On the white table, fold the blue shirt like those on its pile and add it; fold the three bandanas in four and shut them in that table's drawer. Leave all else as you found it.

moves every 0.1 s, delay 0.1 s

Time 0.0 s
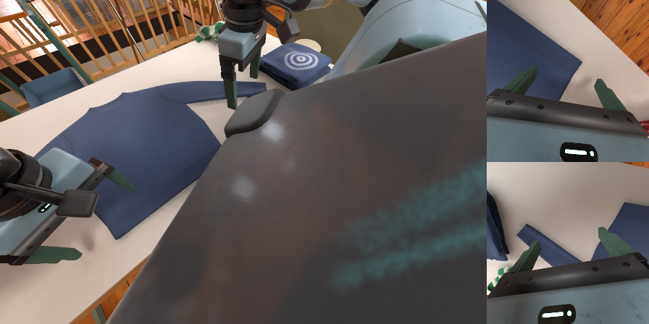C559 R503570342500600501458501409110e575532365 L442580270500600499458500409110e413535200 E435560

hold
E509495
E531484
E562467
E595449
E622435
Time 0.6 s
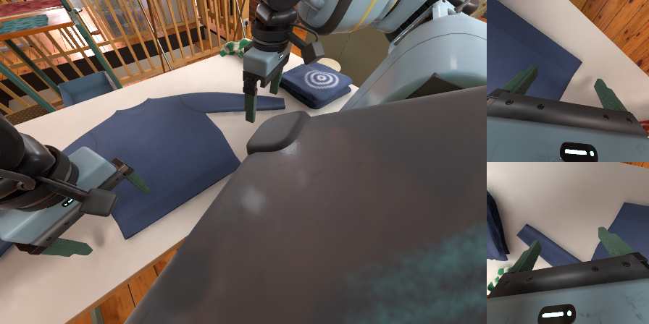C555 R519572339500600501444501417110e594533351 L448581278500600499444499417110e408537213 E444555

E639426
E644423
E636427
E617437
E587453
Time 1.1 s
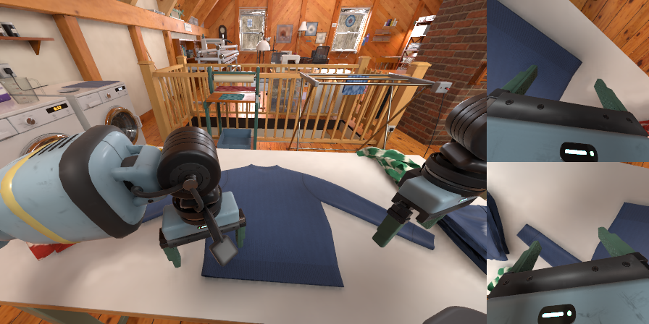C530 R588578293501600501402501482110e648539248 L495587301500600500402499482110e420543284 E490531

E552472
hold
hold
hold
hold
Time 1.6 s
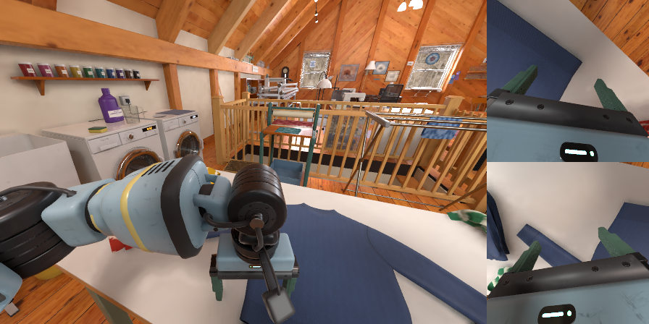C525 R597580276501600501400501500110e648541221 L507589301499600500400499500110e431545298 E500525

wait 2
L493490497
L483482494
L469484492
L457491490
L451494489
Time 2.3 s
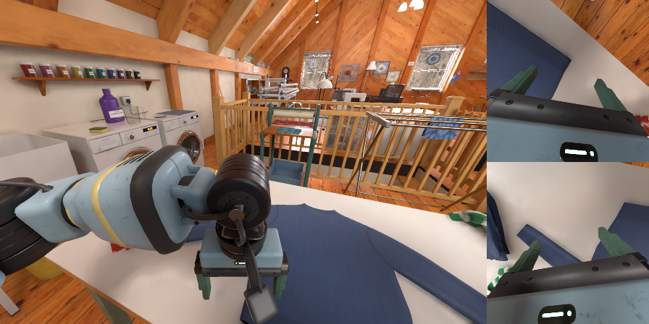C525 R597580276501600501400501500110e648541221 L497583298500600500400500500110e418543296 E500525

L451495489
L452495490
L451495490e455500477
L451495490e455499473
L452494490e455499469
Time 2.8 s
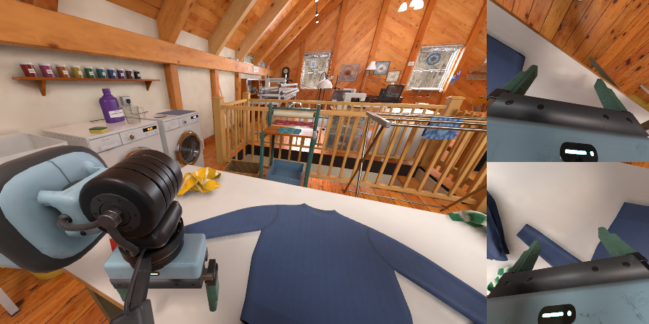C525 R597580276501600501400501500110e648541221 L470580292500600500400500500110e393543284 E500525

L452494489
L451494490
L451495490
L452495490
L452494490
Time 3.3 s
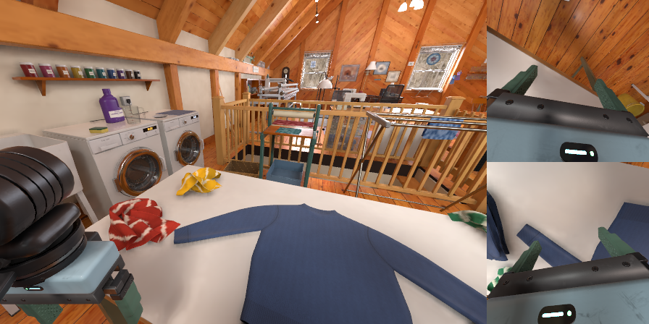C525 R597580276501600501400501500110e648541221 L443577287500600500400500500110e371545262 E500525

L452494491
L452495490
L455495491
L472496494
L491499498
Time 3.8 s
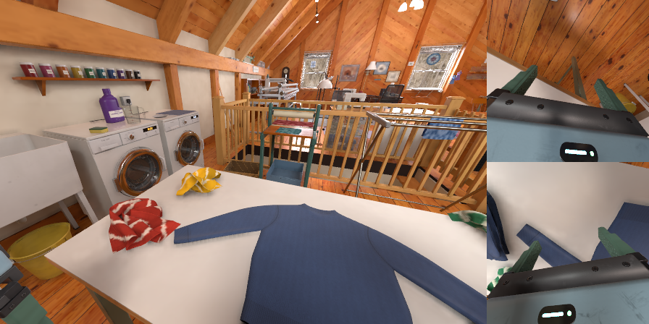C525 R597580276501600501400501500110e649541221 L420575282500600500400500500110e360546241 E500525

hold
hold
hold
hold
R500499500 L500498500
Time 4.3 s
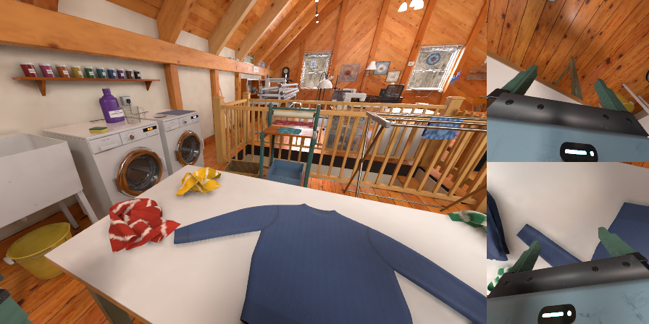C525 R597580276501600501400501500110e648541221 L417574281500600500400500500110e359547238 E500525

R500495500e500493498 L500495500e500496500
R500490500e499484497 L500490500e501494500
R500485500e499476495 L500485500501500500500e502492502
R500482500e498470494 L500482500e502491503
R500480500e498470494 L500481500e503491504
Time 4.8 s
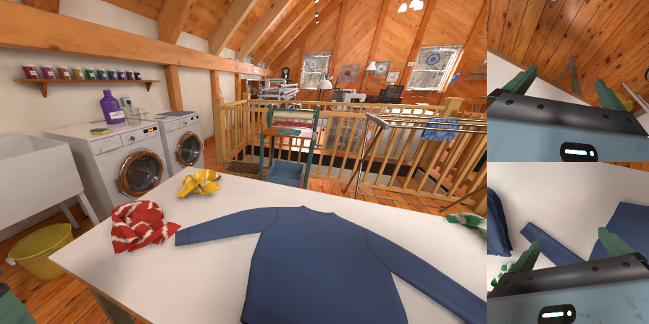C525 R597578277501600501400501500110e648535220 L417572283500600501400500500110e360548240 E500525

R500482500e498473495 L500482500e503490504
R500484500501500500500e499477496 L500484500e502489502
R500483500e499475496 L500482500e502486502
R500479500e498470497 L500479501e502483502
R500477500e497468497 L500478501e502482502
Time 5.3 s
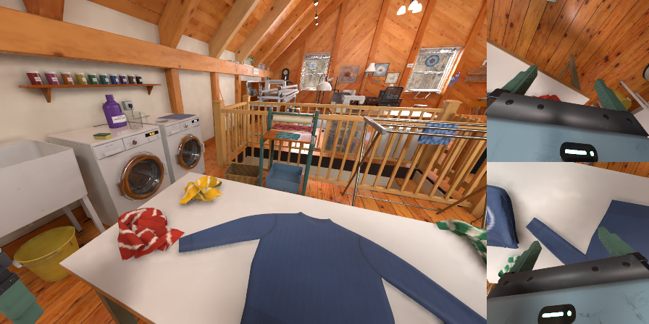C525 R597578280501600501400501500110e647531221 L417572286500600500400500500110e361551245 E500525

R500477501e497469497 L500478500e502482502
R500480500e498472497 L500480500e501483501
R500480500e498473497 L500480500e501482500
R500478500e498473497 L500478500e501482501
R500479500e498474498 L500479500e501481500
